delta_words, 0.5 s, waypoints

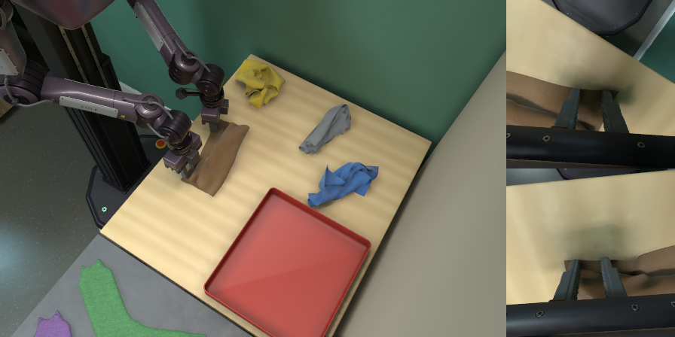R -162 1141 624, 6 100 -4, 53 0 85, 27. L -95 1142 786, 0 100 1, 12 -1 99, 27. Base. Camera 1957, 2 88 48, 100 -2 0

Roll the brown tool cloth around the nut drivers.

R down 3 L down 3 away 1 B500500500
